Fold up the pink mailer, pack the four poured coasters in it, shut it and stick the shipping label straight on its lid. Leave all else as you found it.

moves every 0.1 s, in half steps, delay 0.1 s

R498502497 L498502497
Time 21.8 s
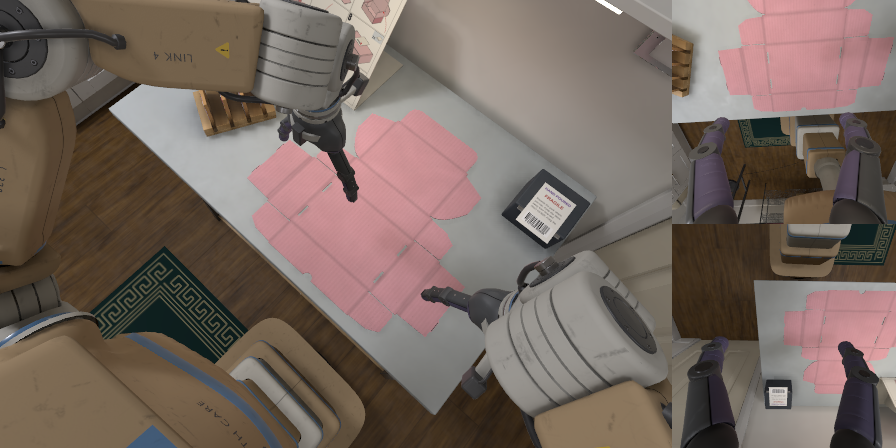C570 R553638262500600500428500570126t500426646i500574647e552563205 L502643326500600500572500430126t500575646i500426647e447567312

R498496497e503502508 L498496497
R498482497e513500513 L498482497e506484498
R499466498e518490517 L499464498e506470498
R499452498e512478516 L499452498e506458498
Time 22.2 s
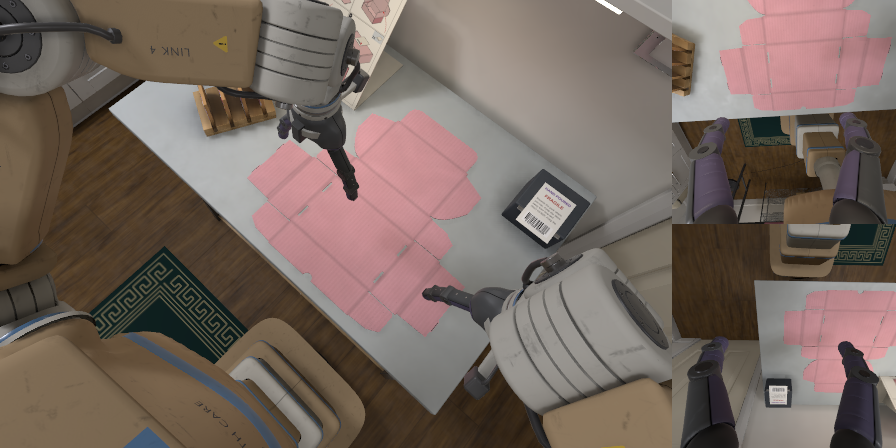C570 R553633262500600500428500570126t500426646i500574647e555562206 L502638326500600500572500430126t500575646i500426647e447564312

R498448497e501464512 L498448497e506454495
R498450497e494456505 L498450497e506456495
R498460497e494456505 L498458497e506460498
R498474497e501464504 L499474498e506468505
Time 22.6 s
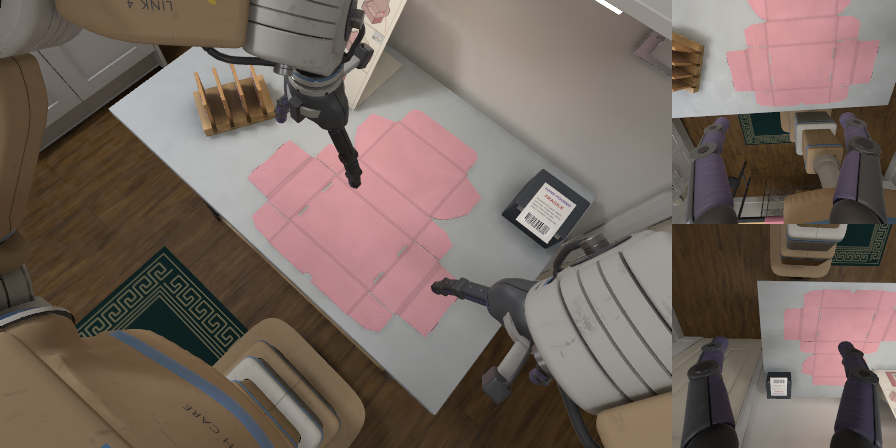C570 R553623262500600500428500570126t500426646i500574647e555554207 L502628326500600500572500430126t500575646i500426647e447555312

Le506486505
hold
hold
hold
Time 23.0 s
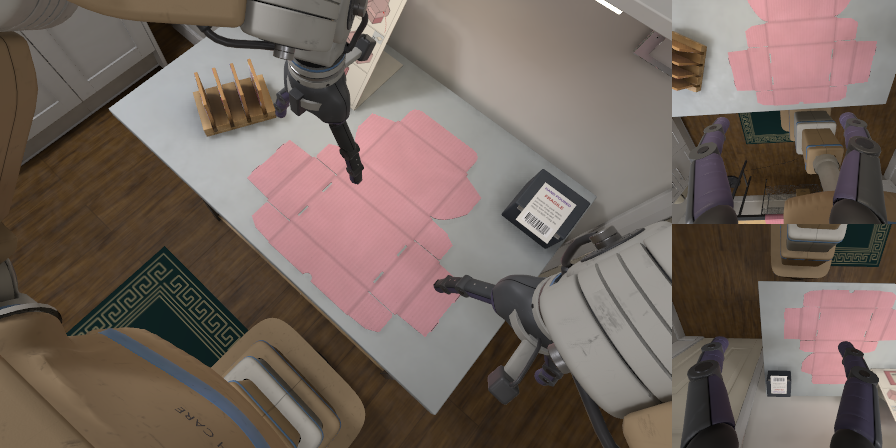C570 R553622262500600500428500570126t500426646i500574647e556552207 L502627326500600500572500430126t500575646i500426647e448553313

hold
B499502500
B496510501
B491522503
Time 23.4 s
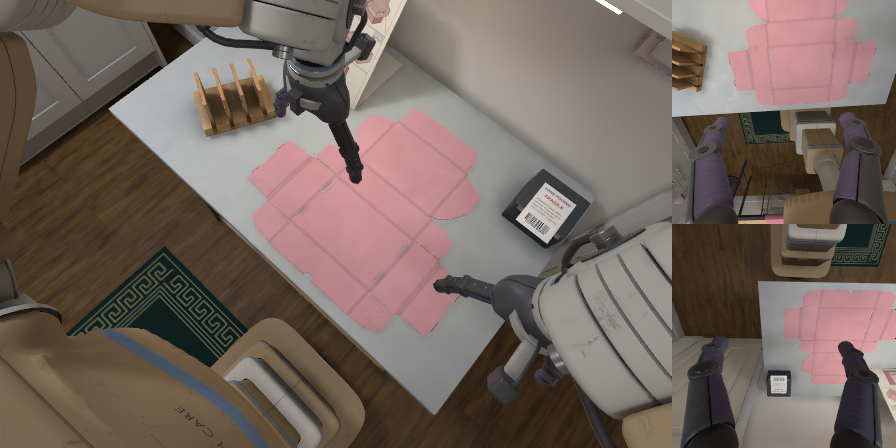C570 R552622262500600500428500569126t500426646i500574647e555552208 L501627326500600500572500430126t500575646i500426647e446553313

B487534505
L488502501 B484541506
B483542506
B485538505
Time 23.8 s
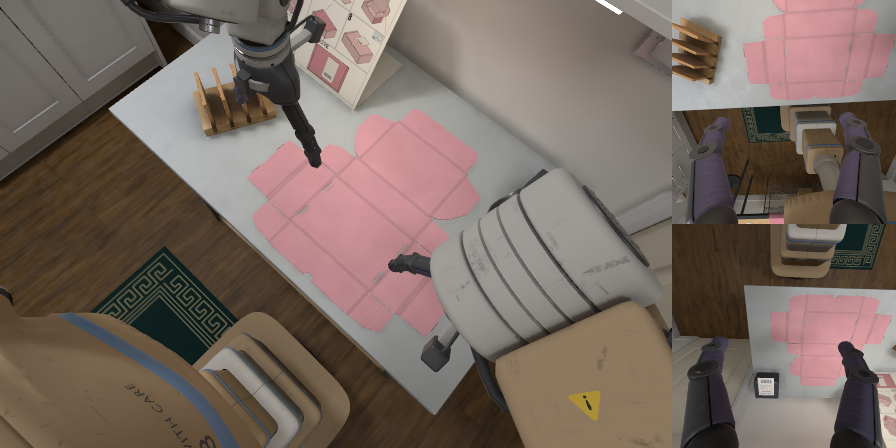C570 R533622271500600500427500568126t500426646i500574647e539552216 L480627334500600500573500432126t500575646i500426647e429553320

B489528504
B494514502
hold
hold
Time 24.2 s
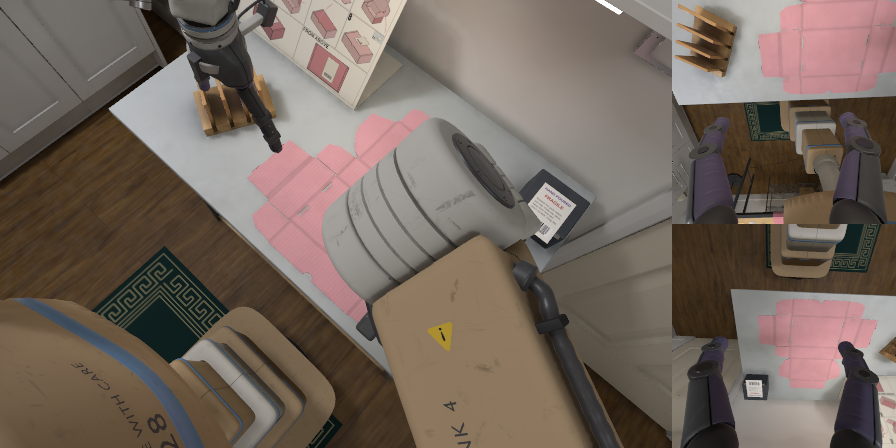C570 R528622273500600500427500568126t500426646i500574647e532552219 L475627337500600500573500432126t500575646i500426647e421553322

hold
hold
hold
hold
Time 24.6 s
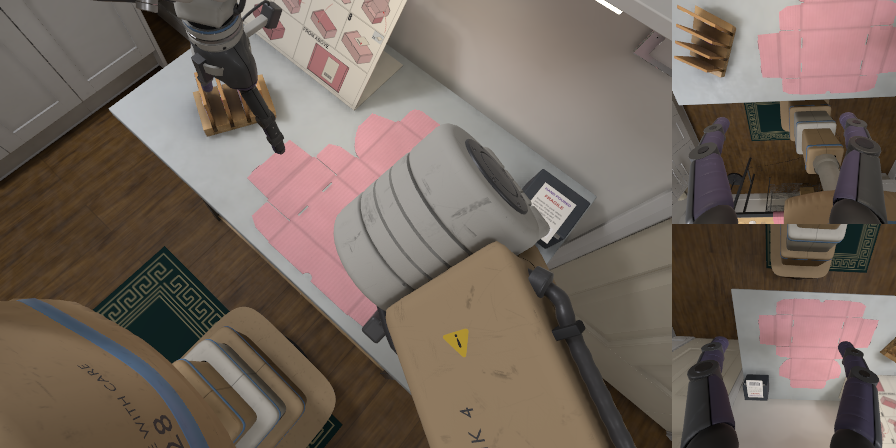C570 R527622273500600500426500568126t500426646i500574647e532552219 L474627337500600500573500432126t500575646i500426647e421553322

hold
hold
hold
hold
R513524511509500496500t500509500i500491500e511504495 L494520502497472492500t500491500i500510500e481508519
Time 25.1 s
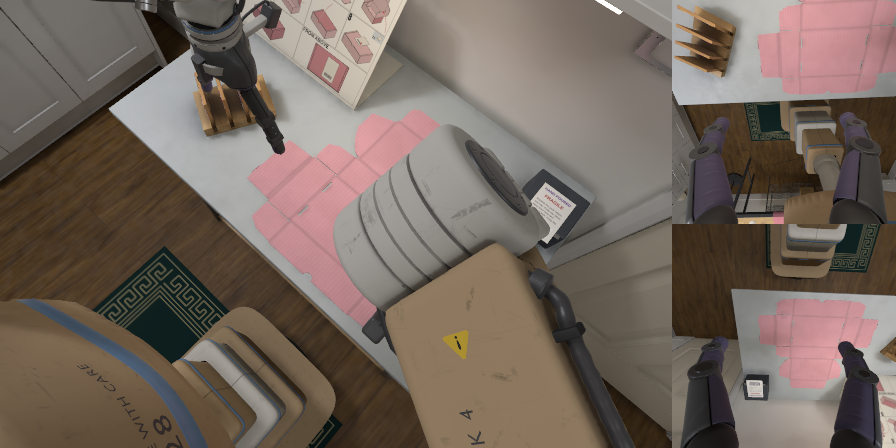C570 R528622273500600500427500568126t500426646i500574647e532552219 L475627337500600500573500432126t500575646i500426647e421553322

R527548523517500493500t500512500i500488500e522510489 L493540508497442485500t500488500i500512500e462522543
R531562529520502493500t500511500i500489500e529516489 L494552509494428482500t500489500i500511500e456536555
R532560531521502492500t500508499i500490499e532524494 L499552506494426482500t500491499i500510499
R534558530521502492500t500506500i500489500e534530495 L502550503494428482500t500493500i500511500
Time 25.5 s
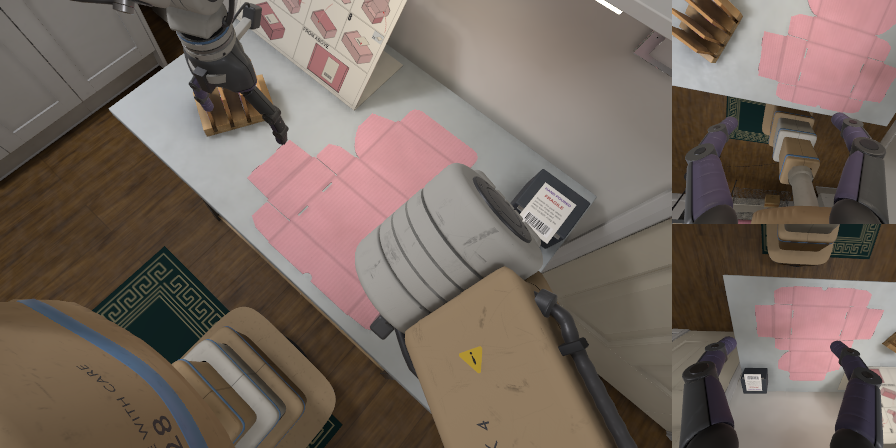C570 R533631279504599510427496568107t500438646i500562647e537555217 L474635339510600499593490465108t500563646i500438647e412559332

R533560528521502492500t500506500i500489500e537542500 L504550502494428482500t500494500i500511500
R531560529521500492500t500506500i500488500 L507548502494428482500t500494500i500512500
R534560530523500491500t500507500i500489500 L511550505496426481500t500494500i500512500
R534560530520502490500t500507500i500489500 L515550504496428481500t500493500i500511500
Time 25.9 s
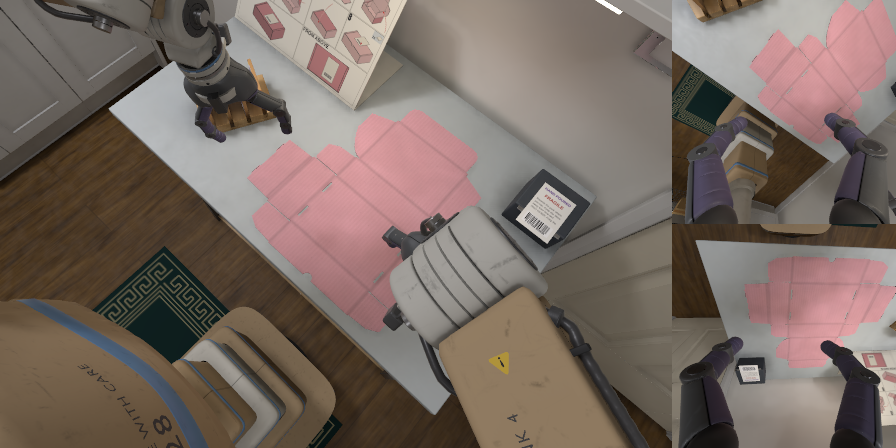C570 R541645287511596526427490567084t500446646i500547647e545564217 L477646340524597505594476524084t500553646i500453647e407568339

R533560528518502491500t500508500i500495500 L521548505494428482500t500492500i500505500
R532558531517500493500t500508500i500495500 L523548508493428483500t500492500i500504500
R534560530515500494500t500508500 L525550511490428480500t500492500
R535560531515500494500t500497500i500498500 L529556519485432476500t500502500i500504500
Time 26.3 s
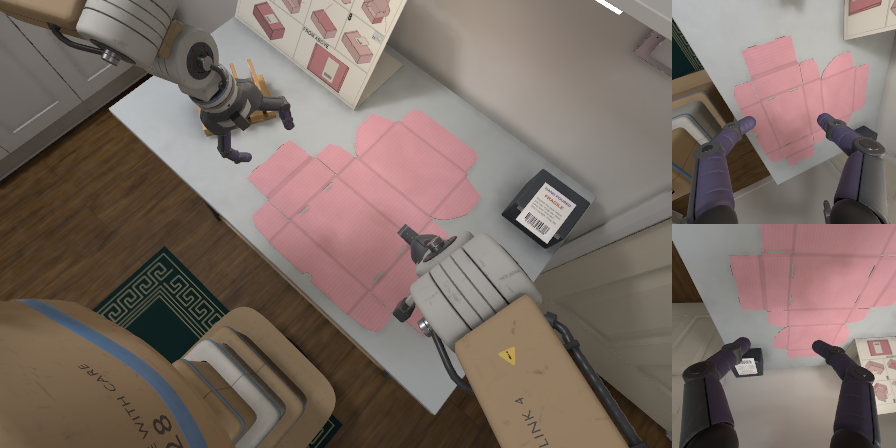C570 R549657294516592537427486567068t500456646i500540647e549573219 L482656342531594514566468568068t500544646i500460647e409577342

R534560532515502494500t500503500i500488499 L531562529478434474500t500494500i500517498
R532560531514502495500t500504500i500499500 L533564535474438472500t500497500i500504500
R532562531514500495500t500509499i500490498e505544514 L535566541473436470500t500486499i500514498
R534560530515500494500t500503500i500505500e503546515 L536566543475436469500t500498500i500492501
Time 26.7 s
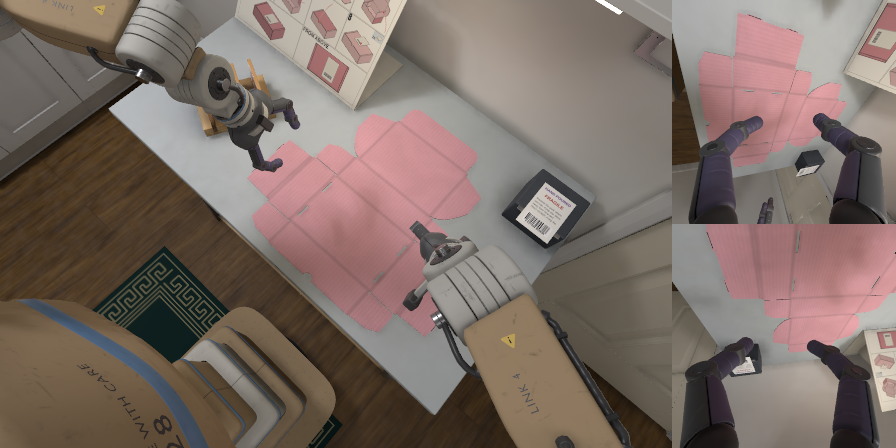C570 R556669301519587545427482566058t500460646i500535646e551583221 L490669350542590515522474594054t500539646i500469646e409590346

R531560529514500492500e502552513 L538564544475436469500t500501500
R525558524512500493500 L536560543474438467500
R517556520514500495500 L536558538474438467500i500495500
R509554513515500494500 L533552528474438467500
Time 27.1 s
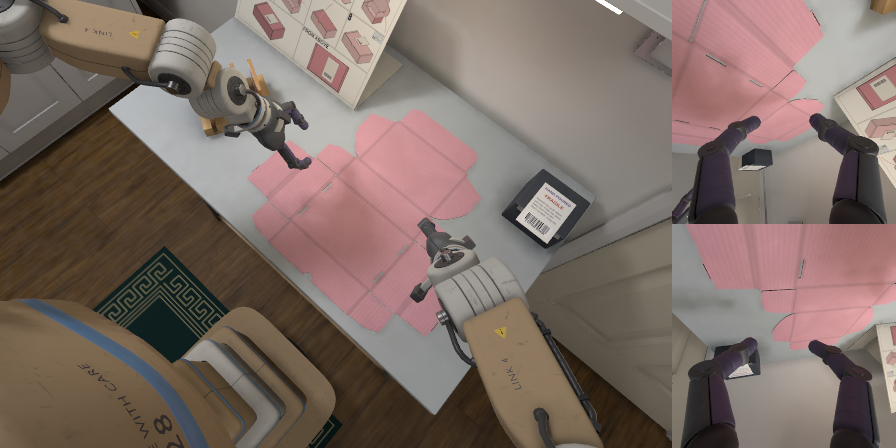C570 R561680307523582552426480565061t500460646i500538646e552594223 L497681358552583519479491597060t500539646i500462647e409605346

R506552508515500494500e508560494 L530548518473438470500e502538493
R503552508514500495500 L531548515472438468500e514560485
R503550508514502495500 L528544514476442471500e514566482
R501532504 L514532509484462482500
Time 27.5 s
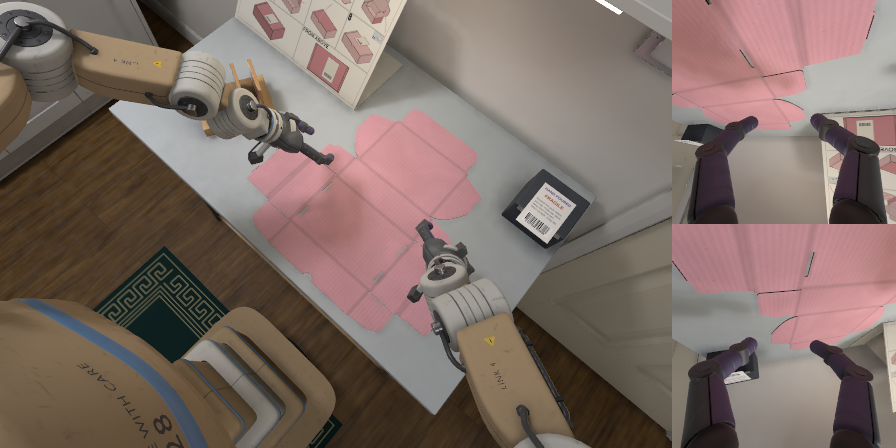C570 R563690309526576559426477563062t500460646i500539646e552606223 L504691363558576528440517578062t500540646i500461647e411618344

R499512498 L507510502494486492500
hold
L498500497502500499500
L498500497
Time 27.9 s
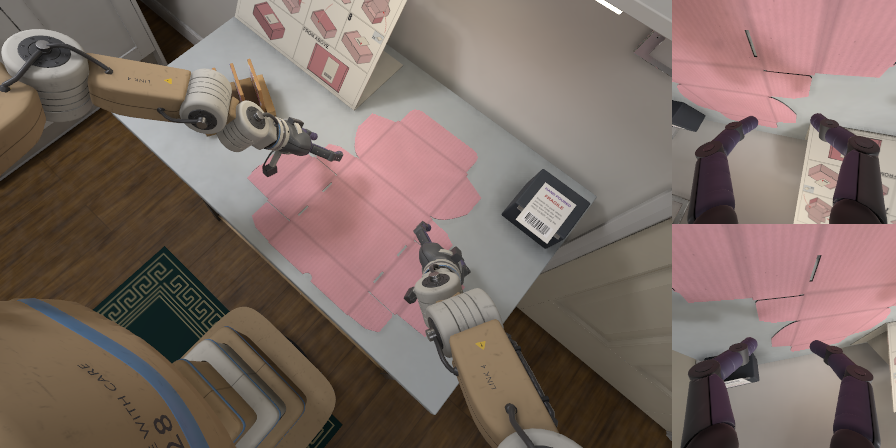C570 R563693310527574561426476562062t500460646i500539646e552607222 L505693364559575531432524569062t500540646i500461647e411620343

hold
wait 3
L498500497
R498502497
hold
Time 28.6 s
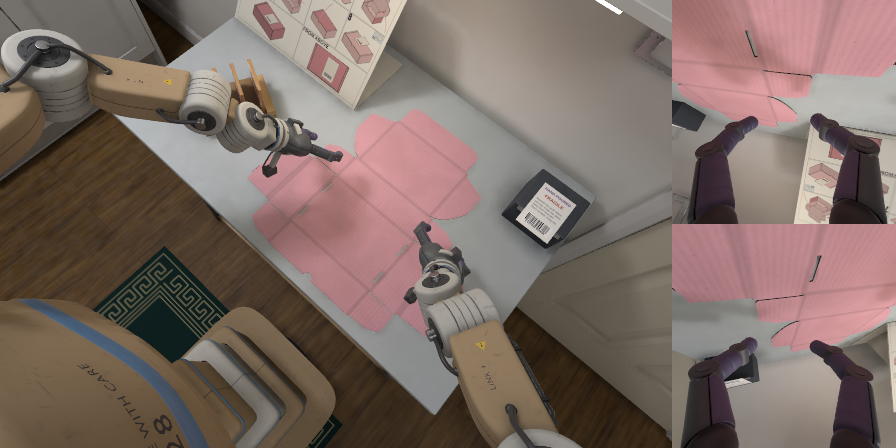C570 R563693310527574561426476562062t500460646i500539646e553607222 L505693364559574532432524570062t500540646i500461647e411620343

hold
hold
R500534503 L500536500
R501566504e485564503 L501568502
R498570501e484566502 L500572497
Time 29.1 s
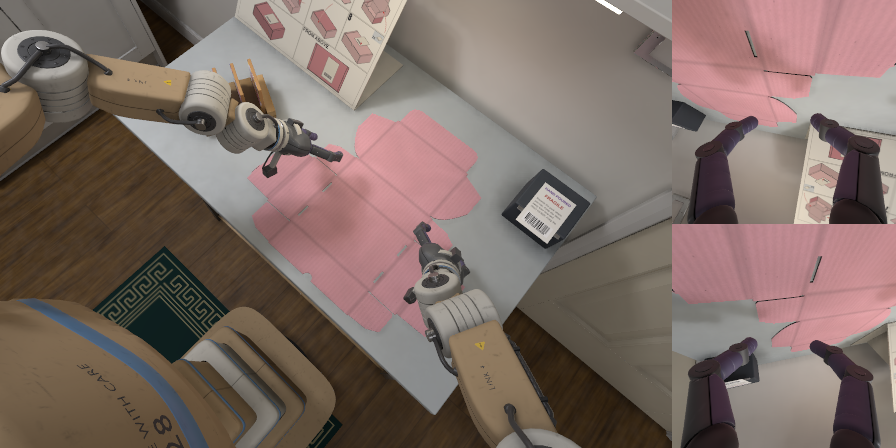C570 R563700311527574561426476562062t500460646i500539646e551613223 L505700364559574532432524569062t500540646i500461647e413624342

R495550496502500499500e485542506 L497550492
R484526495 L495528484
R475514489500498500500 L491514474
R464512474495498506500 L477512462495502504500
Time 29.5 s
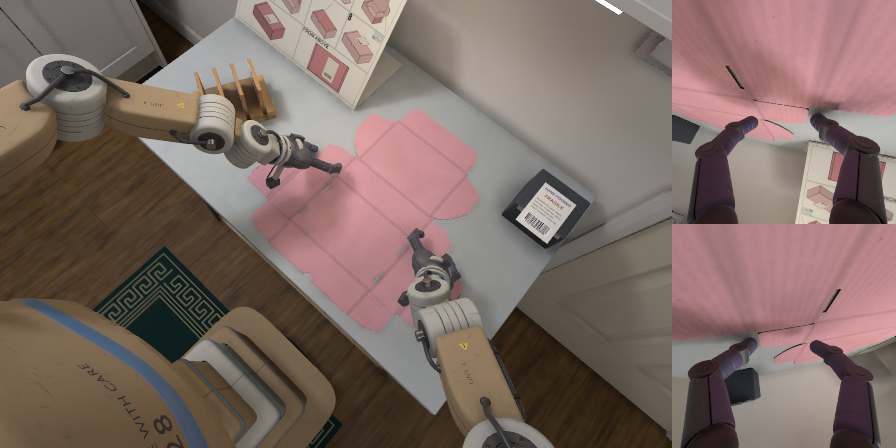C570 R562705310528574562425476562062t500460646i500539646e549618223 L505706363559574532432524570062t500540646i500461647e413627340

R454512457490496510500 L460512452490504510500
R448510446487496512500 L450510445487504512500
R445510441486496515500 L446510440485504513500
R442510438486496515500e517484483 L443510440484504512500e475490511
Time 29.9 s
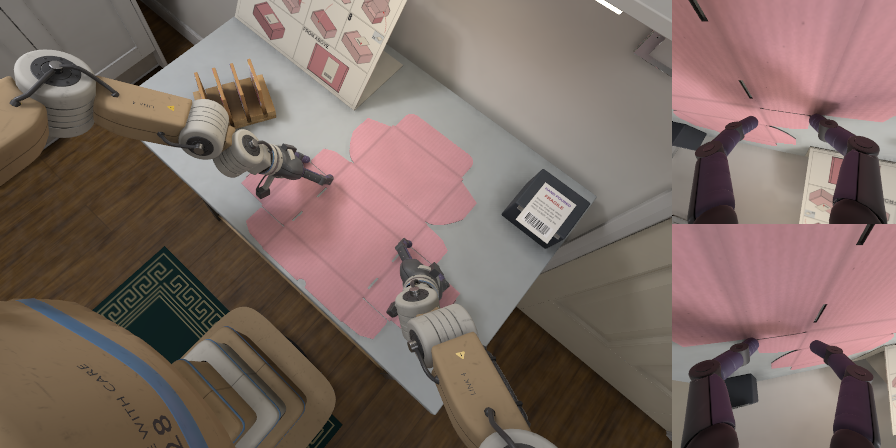C570 R554706302523579557425477562060t500462646i500539646e553615219 L498706354555579528432523570060t500538646i500461647e408626342

R443510440488496514500t500497500e514484485 L446510440484504512500t500503501e478488511
R451510447486496515500 L452510448485504513500e486490508
R461510457486496515500 L463510460485504513500e495492504
R470510465486496515500t500496501 L473510470484502512500t500504501e501492502
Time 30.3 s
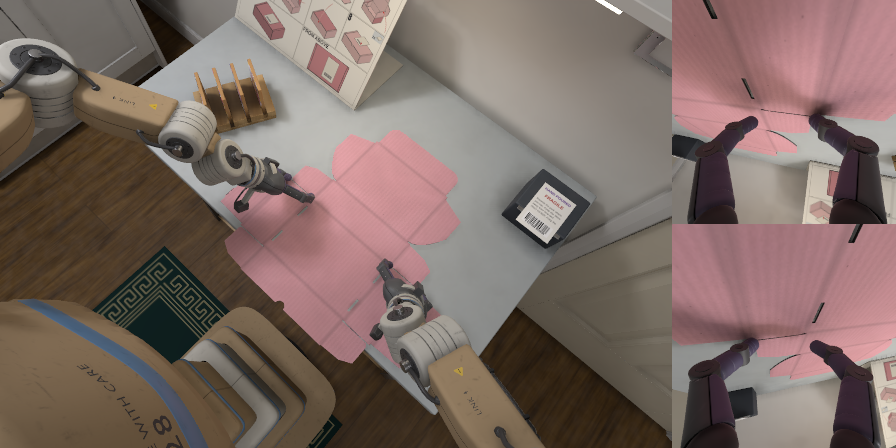C570 R544706292515585551425477562059t500463645i500539646e555612217 L489706344549585519433523570060t500537646i500461647e405623344

R473510470486498515500t500495501 L477512475484502512500t500505501
R475510469485498513500 L479512475485504513500
R478510469487496512500t500494501 L481510477487504512500
R490502480 L486504491490502507500t500506501
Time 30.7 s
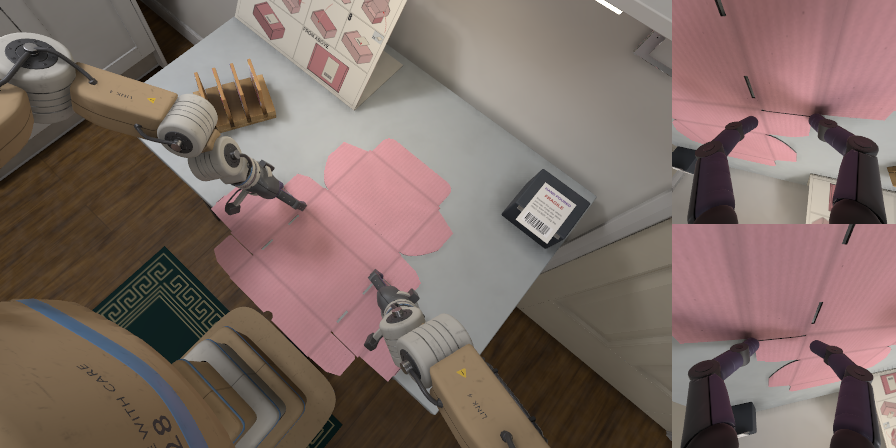C570 R540706287508590543425477562059t500463645i500539646e555610217 L486705339543590511433523570060t500538646i500461647e406621344

R503492490499502508500 L490492497494502505500
R515478497509508513500t500494501 L491470477501510504500t500506500
R518466497519512519500t500498500 L489452444508520504500t500502500
R518460494525516521500t500502500 L479466411512526506500t500497499
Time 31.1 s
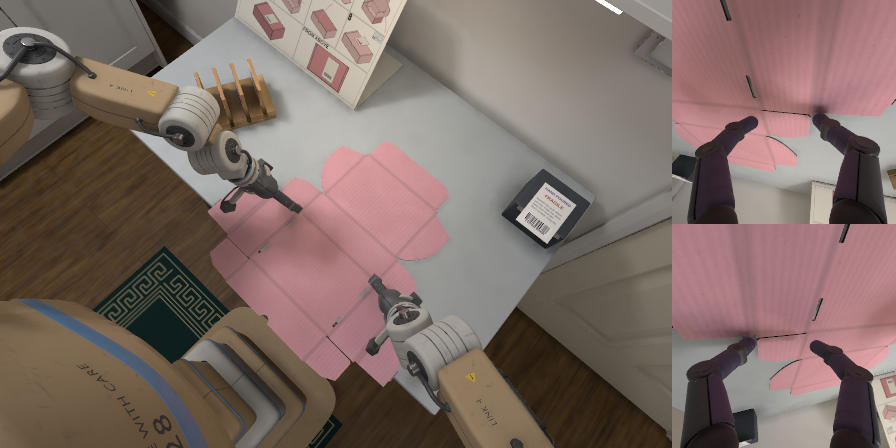C570 R541702286502589545428470563065t500457646i500539646e559609210 L484701336540591508436522574066t500543647i500461647e407618345

R516462495527516523500t500504500 L472494394510526507500
R519466499527516523500 L469510386510526507500e550502483
R520472500527516523500 L468512385512526509500
R525482507525516521500 L469512386513528508500t500499500
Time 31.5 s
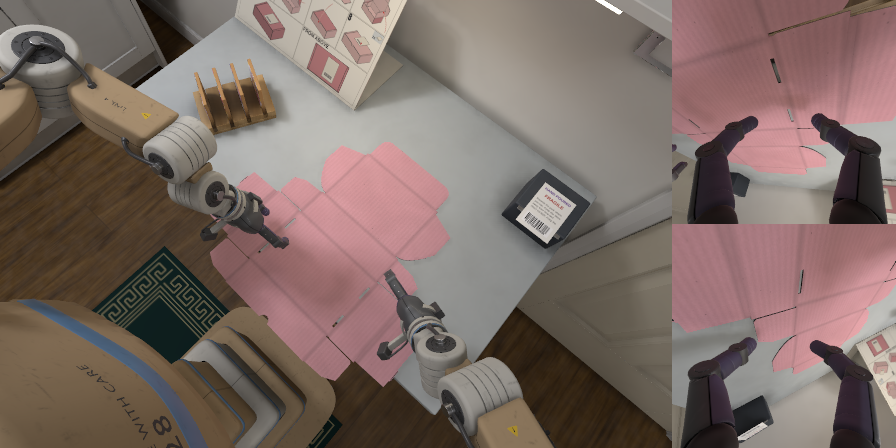C570 R545694286495579561442448563062t500460646i500539646e564611196 L478699314537592508450512586063t500540646i500461647e416618342

R528488512525516521500 L470510385512528506500e592500453
R531492515527516523500 L468512382510528507500e614476436
R532494514527516523500 L471510392510524507500e621462419
R531496512525516521500 L480508433508514507500e581472438
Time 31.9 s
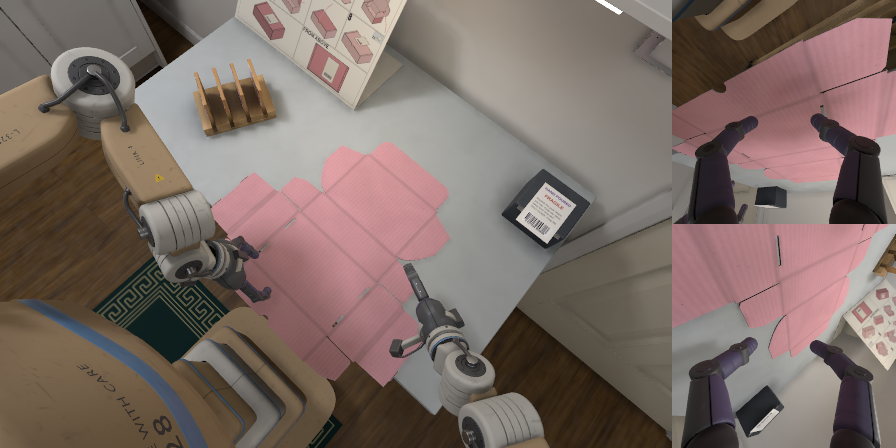C570 R551691289492566575460429558062t500460646i500539646e564616188 L472701290535593509468503595062t500540646i500461647e438616329

R529496513525516521500 L492504476502506503500
R531496515525516521500
R529496513525516521500 L497502502
R528496512525516521500
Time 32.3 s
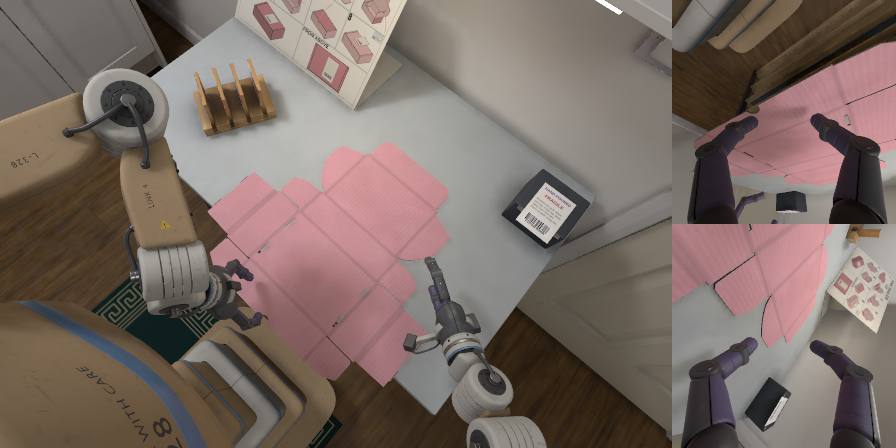C570 R558690292491550586478415547062t500460646i500539646e562624185 L470702285533594510473500596062t500540646i500461647e442615326

R528500512525516521500
R529508519523516518500
R528516522519514516500
R516514515512508509500
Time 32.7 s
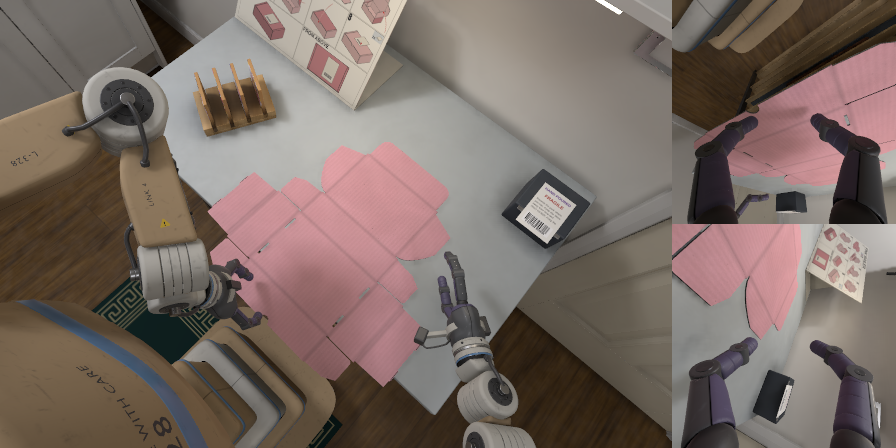C570 R564690296495534594496406534062t500460646i500539646e558633186 L470702285533594509473500596062t500540646i500461647e442615326

hold
hold
hold
hold
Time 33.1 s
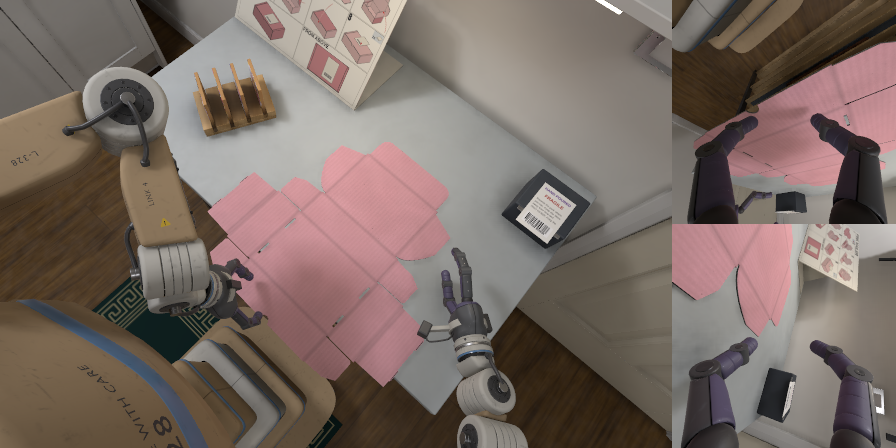C570 R566691297497531595499405531062t500460646i500539646e557634187 L470702285533594509473500596062t500540646i500461647e442615326

hold
L497504500
hold
hold
L497502500
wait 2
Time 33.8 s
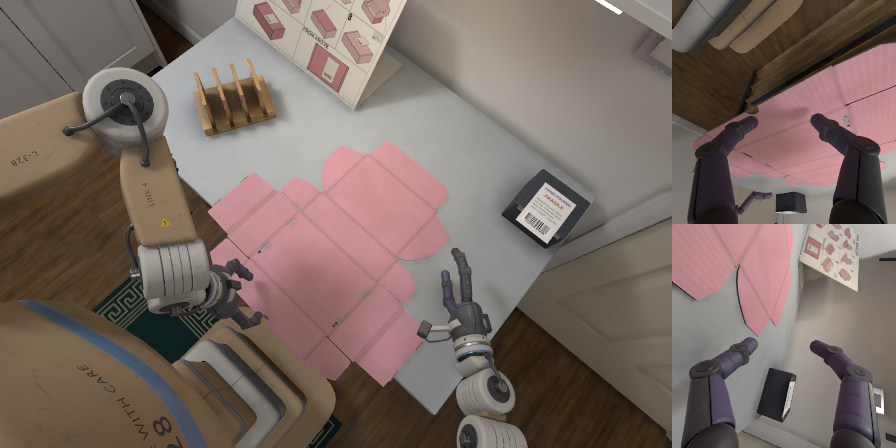C570 R566691297497531595499405531062t500460646i500539646e557634187 L470702285533594509473500596062t500540646i500461647e441615326

R498514507 L498520491
R497528517 L499536486
R495534521 L499538488
R495530521 L496530495
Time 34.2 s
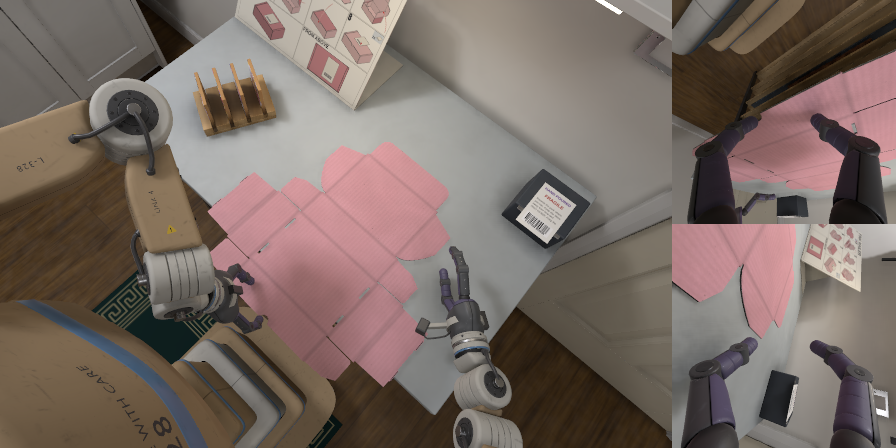C570 R566695300497531595499405531062t500460646i500539646e555638191 L470707283533594509473500596062t500540646i500461647e441620324

R497520512 L496524498
L496522498
L496514498
R497500502
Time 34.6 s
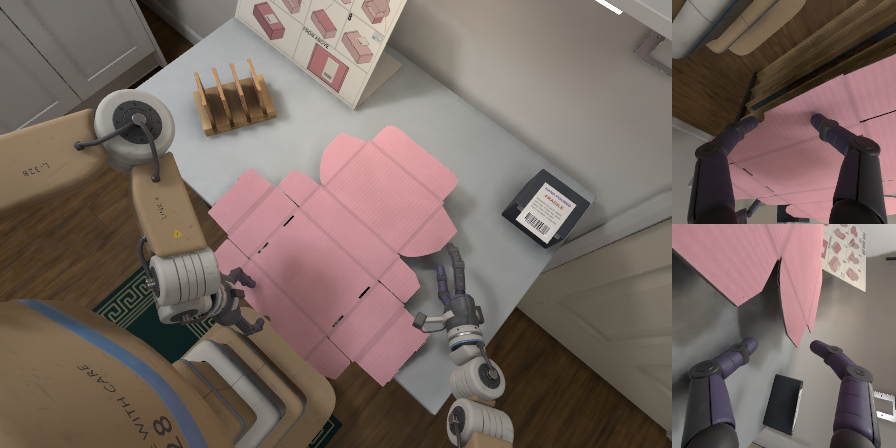C570 R566698301497531595499405531062t500460646i500539646e553640193 L470711283533594509473500596062t500540646i500461647e440623324

R495500526e494498532
R491500552e483504555
R488500568e474508566
R488500561e473508562
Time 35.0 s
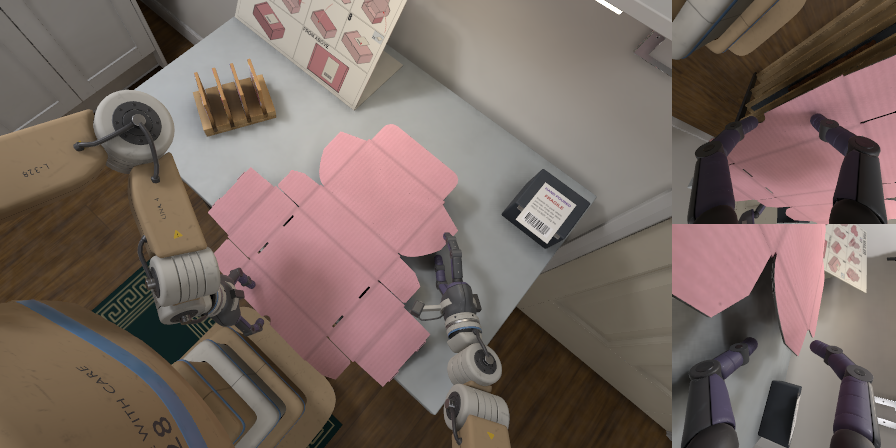C570 R564698312496531595499405531062t500460646i500539646e549641202 L470711283533594509473500596061t500539646i500461647e440623324

R493500538 L499494498
L499486498
L500482500t500501501
L504482502502500499500
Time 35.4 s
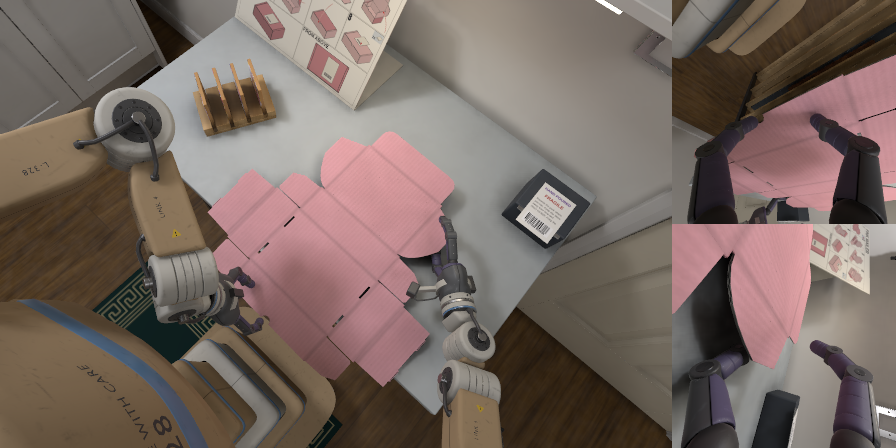C570 R564698315497531595499405531062t500460646i500539646e547641207 L470709283533594509473500596062t500539646i500461647e441621324

L515478514503502488500
Rt500500499 L525478524505504474500
L532486534506506468500t500500499e457498539
L535494534508506467500e443506547
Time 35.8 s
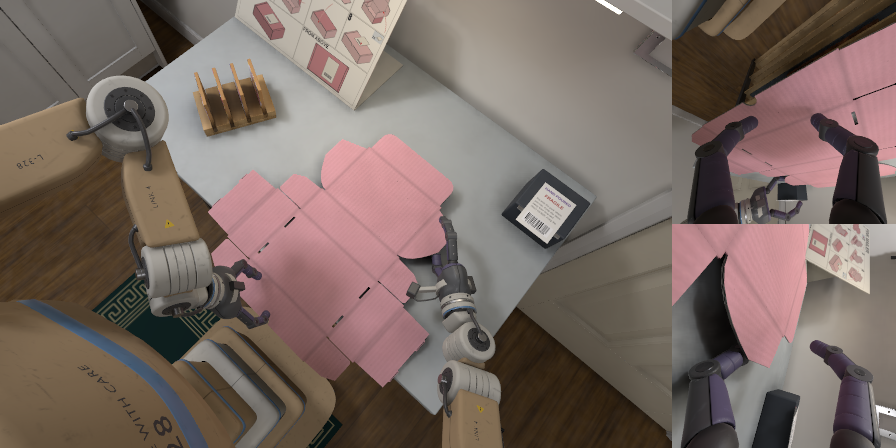C570 R564698315497531595499405531062t500460646i500539646e547642207 L477704288549586512476501597062t500540646i500461647e437620328

L535500534508504470500e438504551
L531504532506504471500e439500542
L528504529505504474500e460492530
L531502532505504474500e487488512
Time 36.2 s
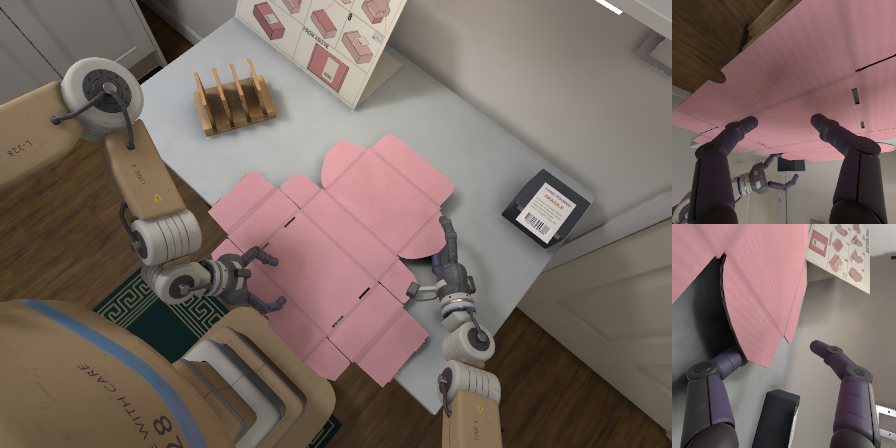C570 R564698315497531595499405531062t500460646i500539646e547641207 L484705295564575514478500598062t500540646i500461647e426621336

L532502534506504471500e494504502
L531508532505504474500e484528499
Rt500501501 L526514528505504476500e473546497
L519522519503504483500e472546496
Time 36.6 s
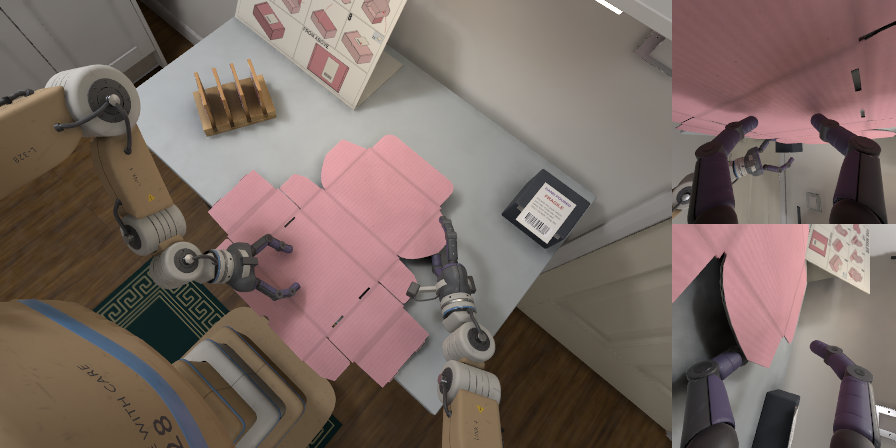C570 R564698315497531595499405531062t500460646i500539646e547641207 L489706301575564515480500598062t500540646i500461647e423626336

L510528510e474540495
L504526502e480528497
Lt500500501
L497518500501500502500
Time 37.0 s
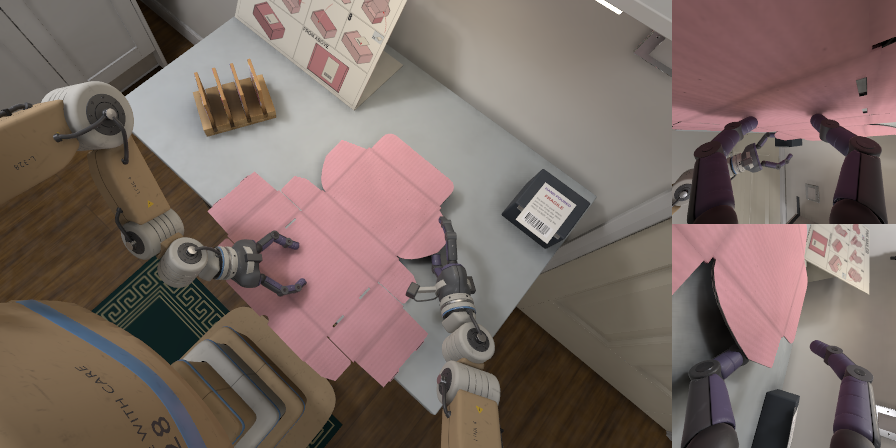C570 R564698315497531595499405531062t500460647i500539646e547642207 L491708302578561515481500598062t500539645i500461646e419631335

hold
hold
R493460490506486501500t500501499 Li500501501
R484422482508470501500
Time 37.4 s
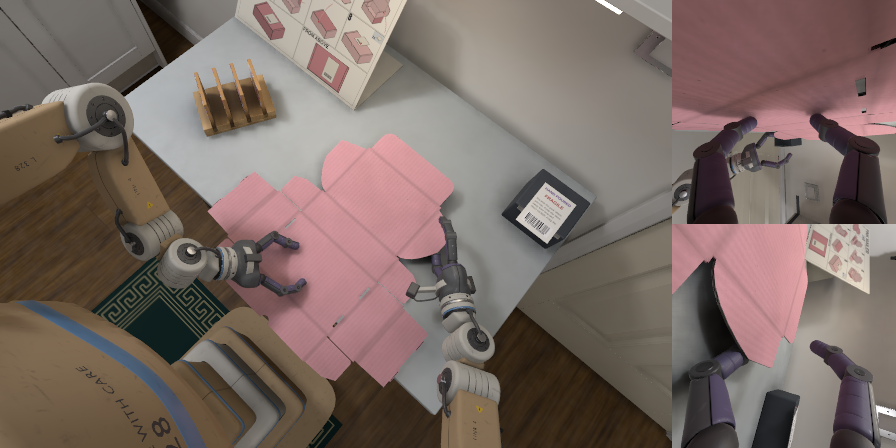C570 R563695315493529595498404529062t500460646i500539646e549640206 L491708302578561516480500598062t500539646i500460646e419631335

R476406471508458501500t500502499 L499520498
R467410465507450502500 Lt500502501
R458418459504446505500
R451428457499448508500t500504500 Li500502502
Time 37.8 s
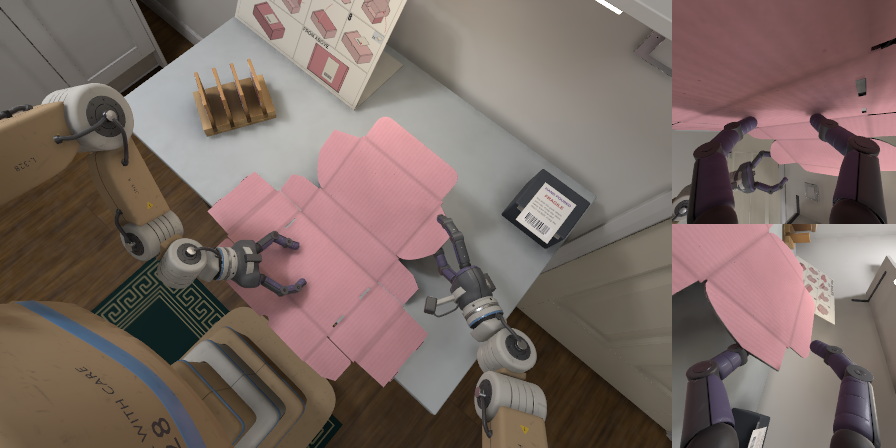C570 R555675307459524588491403523063t500458646i500539646e557629200 L491708302578561516480500598062t500539646i500460646e419631335

R445440451489450515500
R439450448481452521500 Lt500502501
R435466446472454523500t500505500
R429482450468458521500
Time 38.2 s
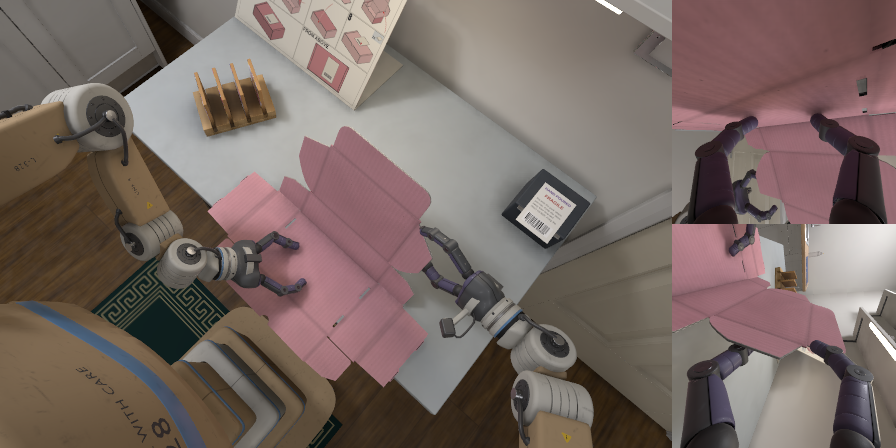C570 R544666297433527569495405532062t500460646i500539646e561619200 L491708302578561515480500598062t500540646i500461647e419631335

R421510466474462512500
R418534486482464499500
R424560504495468486500t500499500
R437574516509476476500
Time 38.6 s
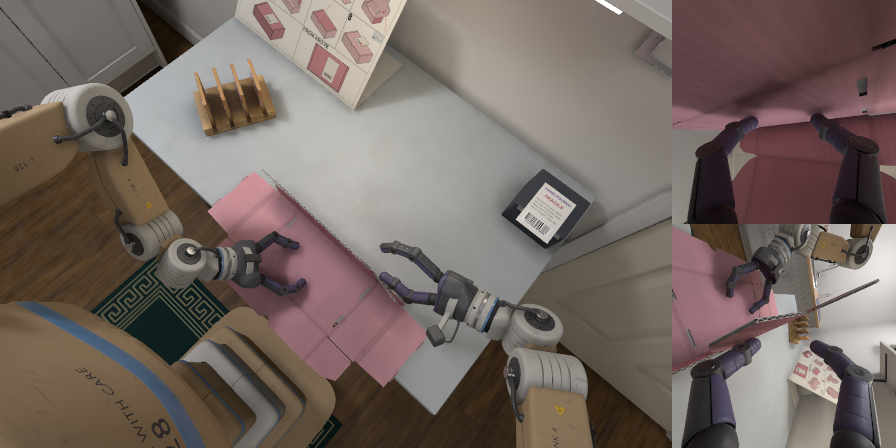C570 R528672293419535547486410541057t500465646i500539646e558617210 L491708302578561515480500598062t500540646i500461647e419631335

R455582516518484470500t500497500 Li500500501
R465584510520490470500t500496501
R478568497516496478500t500495501 L499520498
R482548486509498486500t500494501 Lt500501500
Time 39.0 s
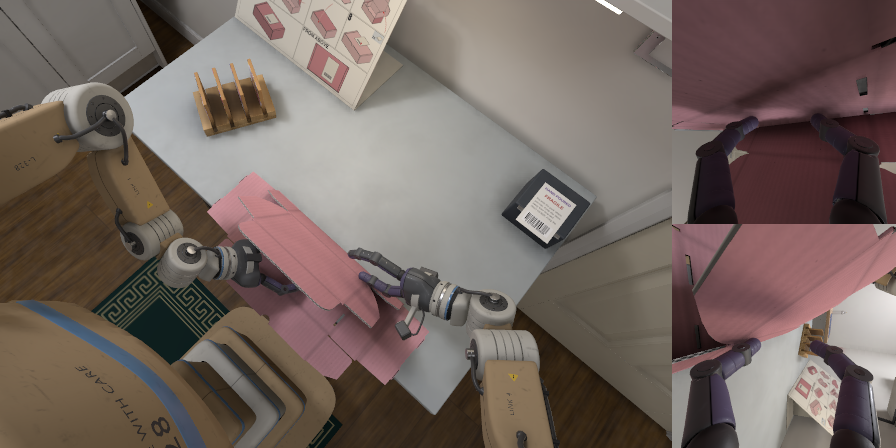C570 R521687295422544545466410528058t500464646i500539646e554622215 L491708302578560516480500598062t500540646i500462647e419631335

R489528488t500494501
R498512497499504498500t500494501 Li500499501
R517498513495516504500t500492501e503494498
R537488527490530507500t500491501
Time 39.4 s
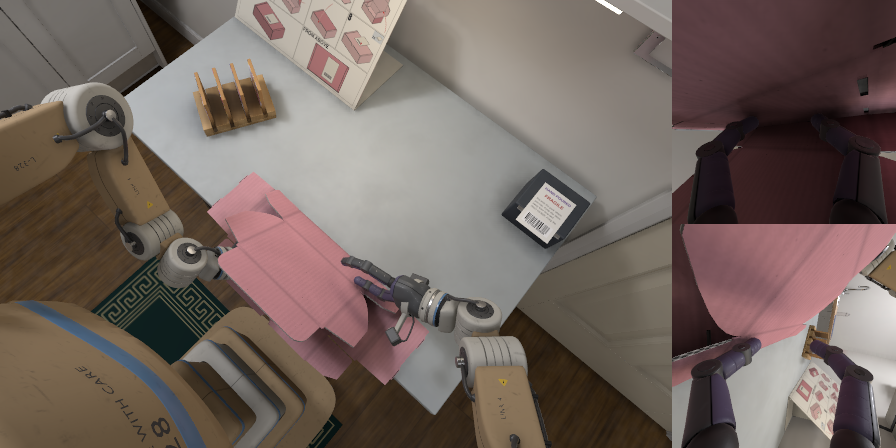C570 R522689295426545549466411531061t500461647i500539646e554622214 L491708302578561515481500598062t500540646i500462647e419631335

R553488528487540512500t500493500 Lt500500501
R561496519486542515500 Li500498501
R564504503487542517500
R567508490489542518500t500499500
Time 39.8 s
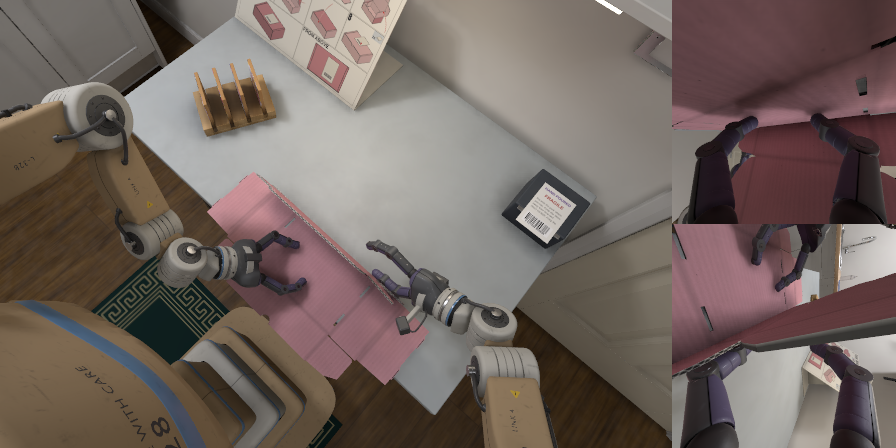C570 R533688299436544563484412545066t500456646i500539646e556623209 L491708303578561516480500598062t500539646i500461647e419631335

R566512482491538519500
R563512478495534516500t500501500 Lt500501500
R560512473495530511500t500502499
R559510469496528508500t500503499 L498516497
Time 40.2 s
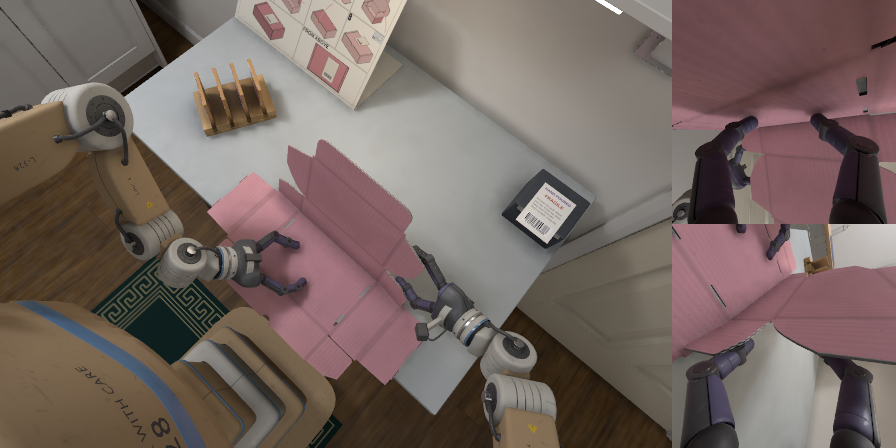C570 R547690295448541575506414551065t500457646i500539646e558626200 L491708302578561516480500598062t500540646i500461647e419631335

R560500463498522501500t500503500 L498492497e482498509
R556492461500514497500 L498470497e466494518
R534490475 L499468498t500499500i500499500e473492515
R509496488500502497500 Li500501499
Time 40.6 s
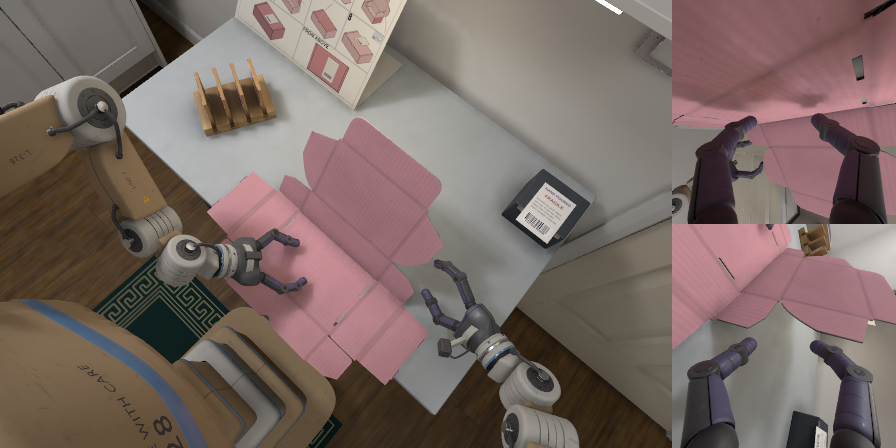C570 R558690289457542580512415551062t500460646i500539646e561625191 L491703302577562515481500598064t500540646i500460648e415631338

L498498497
hold
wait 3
R497504500
hold
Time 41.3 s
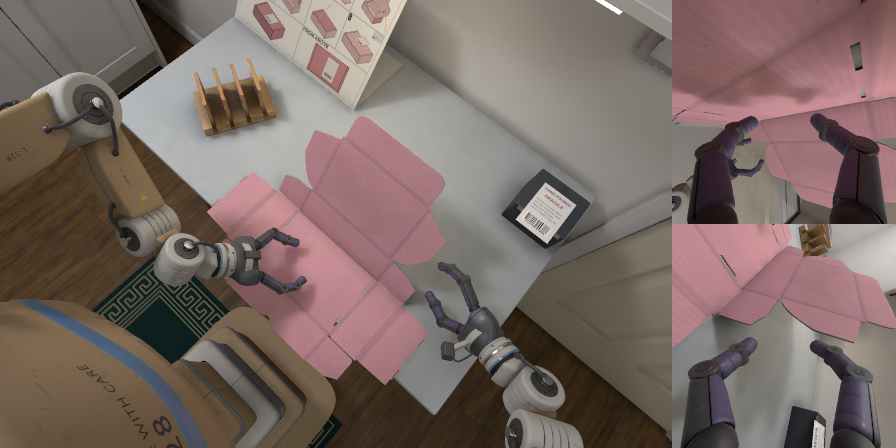C570 R558690288458542580512415551062t500460646i500539646e561625191 L491703302577562515481500598062t500540646i500461647e415631338

R497502500
hold
hold
R484496475509480478500t500505500i500495500 L501502502498496507500t500512500i500488500e490496507
R471492450519460459500 L505502504493492515500t500525500i500476500e483496510
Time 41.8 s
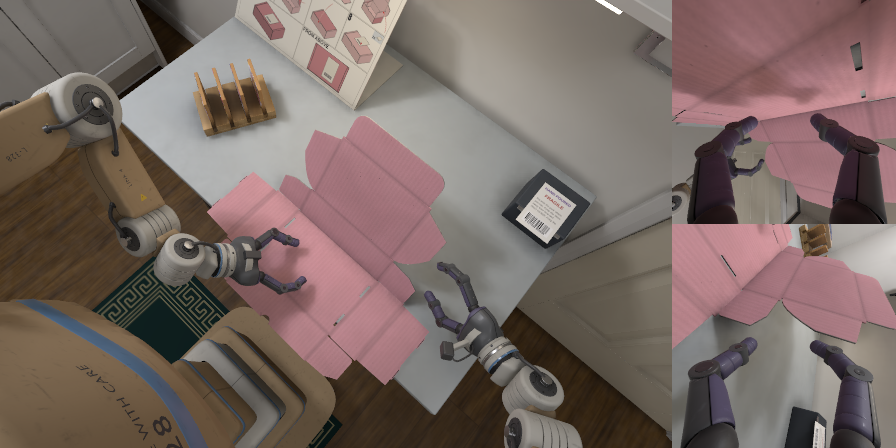C570 R557689287456543579505413549061t500461646i500538646e561624190 L491703302576563516480500598066t500541646i500459647e414631338

R465488439522450449500t500505500i500495500 L506502505493492518500t500533500i500471501
R463488440522450449500t500505500i500495500 L506500505493492518500t500521500i500478500
R460486442523450446500t500501500i500499500 L508500507493490518500t500511499i500485499
R460484445522452449500t500507498i500489498e511452477 L505502506494490519500t500504499
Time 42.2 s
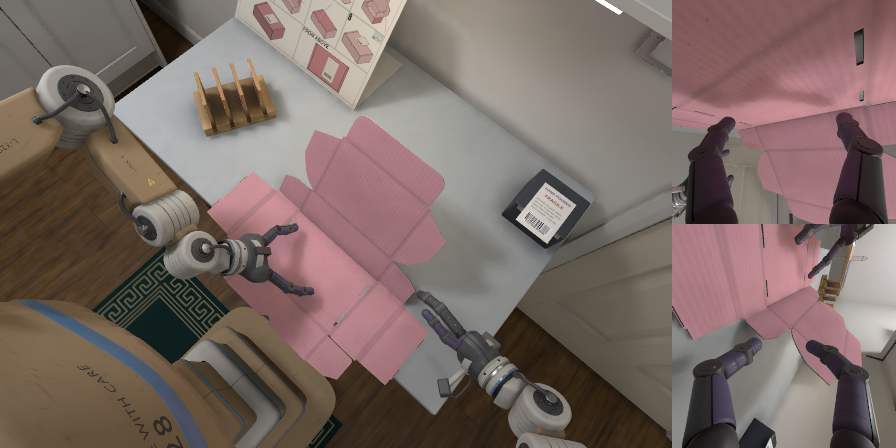C570 R548686273447550568452416524049t500467646i500533647e564614185 L494703304566574517472503596126t500572647i500428647e413631338

R455488446523452446500t500503500i500497500e507460465 L505504506493490520500
R449496448523454446500t500508498i500489498e503474460 L505504506493492520500
R441506449525458442500t500499501i500502501e500486453 L506504508494492519500
R435516451526464441500e497498448 L506504508494490519500
